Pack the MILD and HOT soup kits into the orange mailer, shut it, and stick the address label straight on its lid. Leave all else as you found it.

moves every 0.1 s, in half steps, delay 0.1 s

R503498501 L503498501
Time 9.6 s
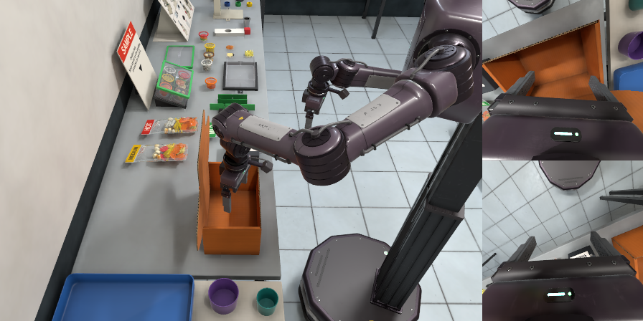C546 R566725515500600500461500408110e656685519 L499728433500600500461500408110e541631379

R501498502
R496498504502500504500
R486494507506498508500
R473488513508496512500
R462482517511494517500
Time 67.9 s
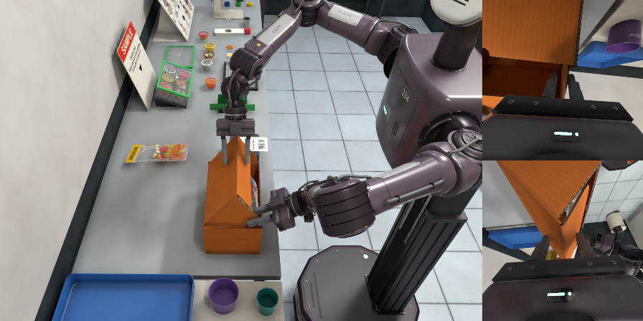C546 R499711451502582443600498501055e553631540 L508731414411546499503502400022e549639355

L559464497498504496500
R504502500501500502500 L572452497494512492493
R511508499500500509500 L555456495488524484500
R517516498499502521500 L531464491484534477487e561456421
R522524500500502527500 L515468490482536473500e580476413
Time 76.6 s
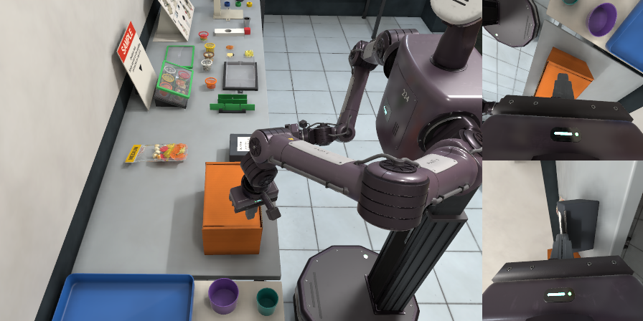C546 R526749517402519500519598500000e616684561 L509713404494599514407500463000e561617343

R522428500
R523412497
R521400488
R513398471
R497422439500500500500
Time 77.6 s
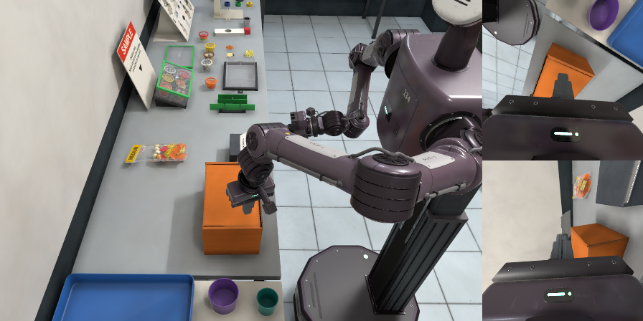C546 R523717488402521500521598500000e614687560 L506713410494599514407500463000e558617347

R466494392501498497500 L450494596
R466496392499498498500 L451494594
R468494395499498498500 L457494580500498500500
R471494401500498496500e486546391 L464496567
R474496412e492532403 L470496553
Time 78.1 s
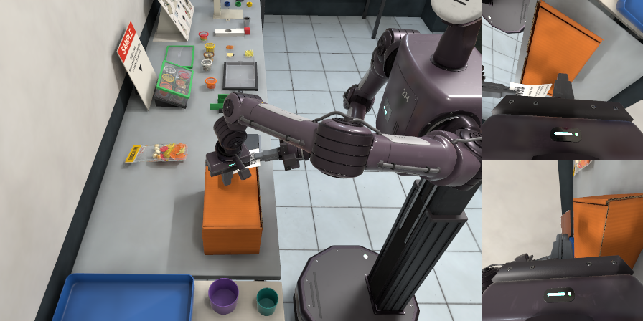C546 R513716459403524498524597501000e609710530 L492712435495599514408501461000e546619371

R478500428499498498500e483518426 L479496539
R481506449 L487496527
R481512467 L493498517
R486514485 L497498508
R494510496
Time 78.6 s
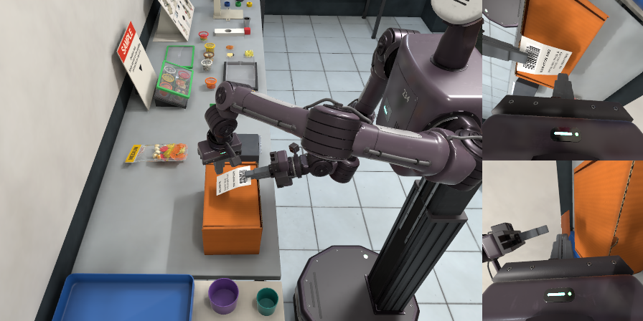C546 R506718443403525497525597501000e605715511 L487711443495599514408500462000e544621384

R498504501
hold
hold
hold
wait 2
R504498503
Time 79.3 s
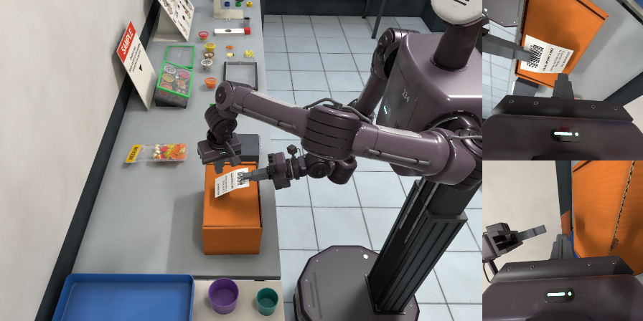C546 R505719444403525497525597501000e605715511 L487711443494599514408500462000e544621384

hold
hold
hold
R502512499 L504514500
R501526497 L504532500
R502534499501500502500 L502548499
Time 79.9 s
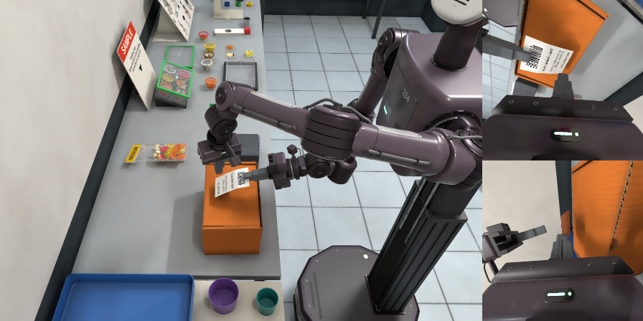C546 R505720444403525497525597501000e605715511 L487713443494599514408500462000e544621384

R503534501 L502560499e492532515
R504530500 L503560501
R509526500 L503554501
R511524499 L504546498
R509522500 L504538498
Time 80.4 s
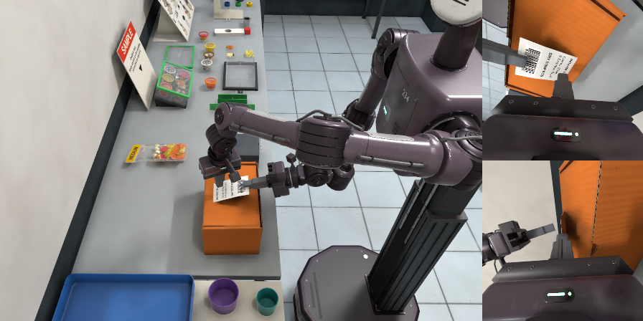C546 R506729444403525497525597501000e607715512 L487728443495599514408500462000e542630386

R506516499 L503532501
R504512500 L503526501
L502518499
L504512498
R502500499 L504512498
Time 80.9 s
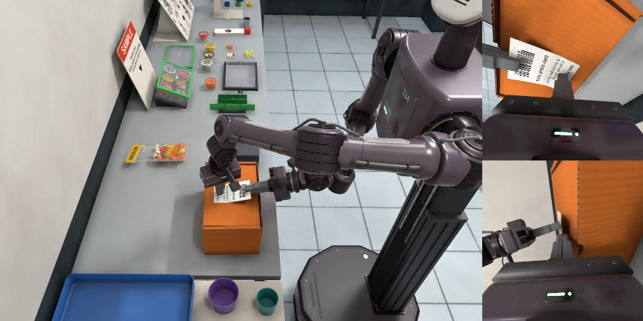C546 R507733444403524497524597501000e608715512 L487736444494599514408500461000e541635387

R502500499500500500510
hold
hold
hold
hold
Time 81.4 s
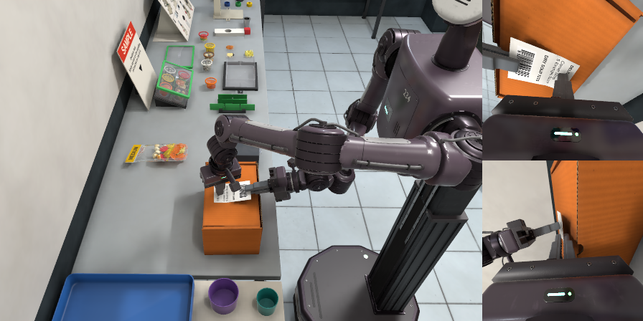C546 R507733444403524497524597501010e608715511 L487736444494599514408500461000e541635387

hold
R504498500
R516492501
R530486501
R540484505
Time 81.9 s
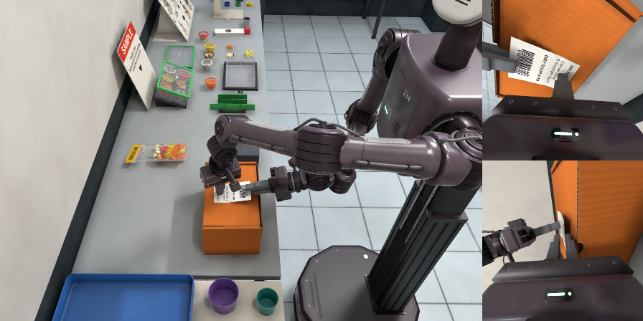C546 R508733444403524497524597501010e608715512 L487736444494599514408500461000e541635387

R551482508500500500508 L504510498
R565468519e543498519 L508494498
R575452530500502500515e575494521 L520476499
R575448534e591488517 L541474502
R566452530e572486518 L559486502
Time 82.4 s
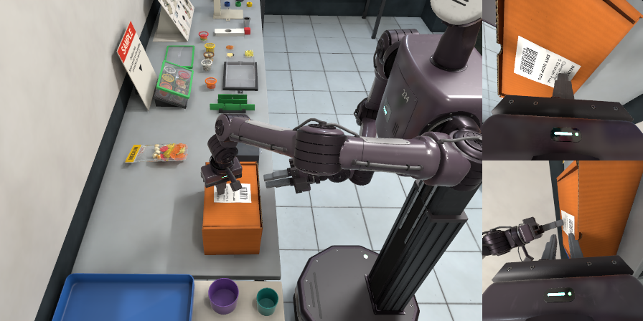C546 R524725448403525497525597501025e621715516 L488734443495599514408500462000e542633385

R539472516e520492517 L542496499
Re478500513
R496500502501500502505e463504512
R507494505e486500512 L500514500
R529480513e524494508 L507528501
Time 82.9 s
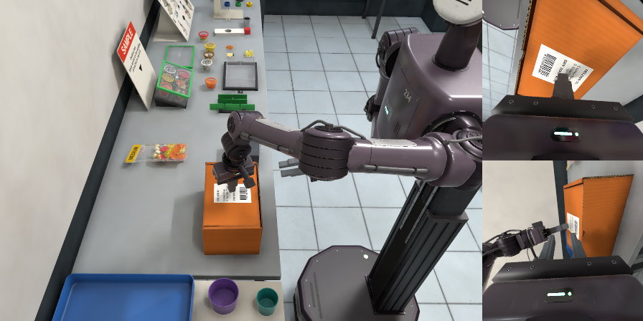C546 R533719452403524498524597501030e626713521 L496733444494599514408500461000e542631381

R534478514e537490506 L511528499
R525484510 L509514500
R511492504 L511500499
L515480499
R500498500 L530472501e504476487
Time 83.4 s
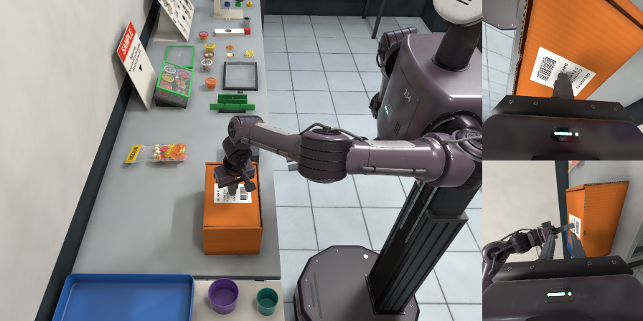C546 R538715454403524497524597501030e631711523 L497736444494599514408500462000e542633381

L552480501
L552506501
L529530499
L511534499
L501518502
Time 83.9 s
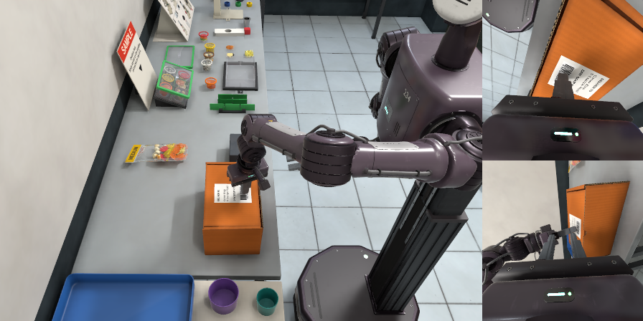C546 R538714454403524498524597501030e631711523 L506736444494599514408500461000e543631377

hold
L500512500
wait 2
R500500500
hold
R500500500
R498500501
hold
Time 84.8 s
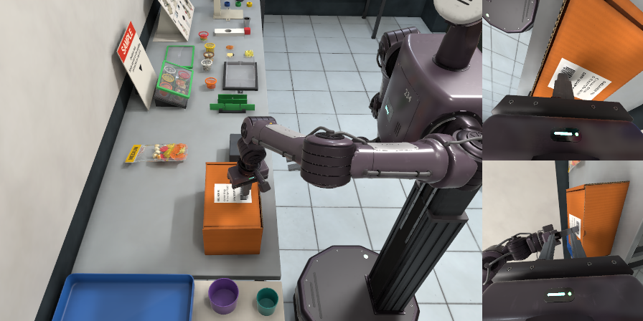C546 R538715454403524498524597501030e631711523 L507737444494599514408500461000e542632377

R500500500
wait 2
L500502500
L500484500500500500510
L507458487501500502508
L521432465501500502518e517454454
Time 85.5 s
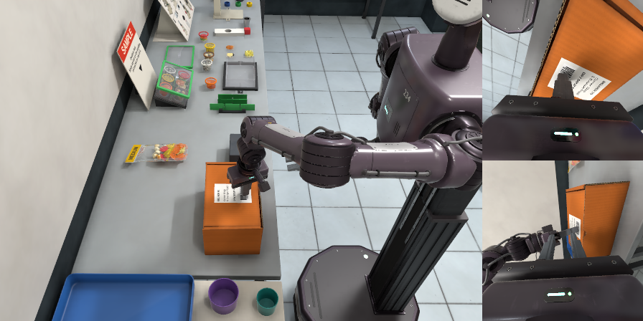C546 R537715455403524498524597501030e631711523 L506736444495599513408500461000e542631377

L531426437e527448433
L540438418500500500523e537456417
L540450413
L537458417499500498507
L533462428
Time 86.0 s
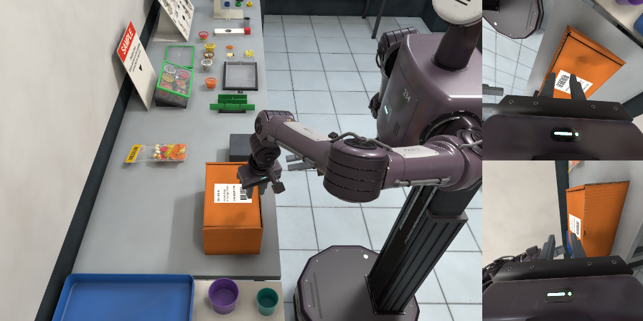C546 R538715454403524498524597501030e631711523 L514719427494599514408499461028e551620357

L530466438499500498505
L524472450
L519478462
L513484473e522490480
L510490484
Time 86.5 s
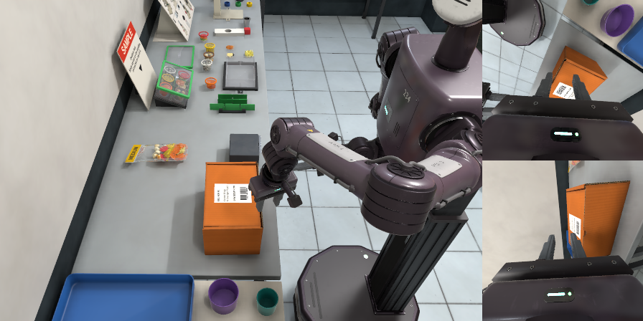C546 R538715454403524498524597501030e631711523 L521710410494599514408500461040e562617341

L505494493
L504498498
hold
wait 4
L502498504
hold
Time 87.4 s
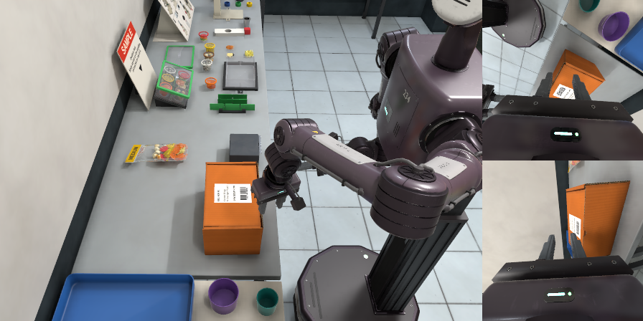C546 R538715454403524498524597501030e631712523 L522709408495599514408500461040e564615339

hold
hold
hold
hold
hold
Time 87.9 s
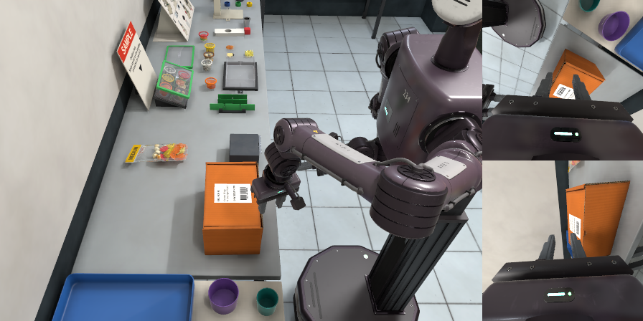C546 R538715454403524498524597501030e631712523 L522709408495599514408500461040e564615340

hold
hold
hold
hold
hold
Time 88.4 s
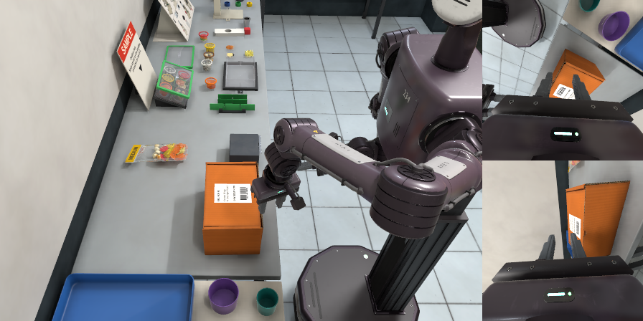C546 R538715454403524498524597501030e631712523 L522709408495599514408500461040e564615340

done
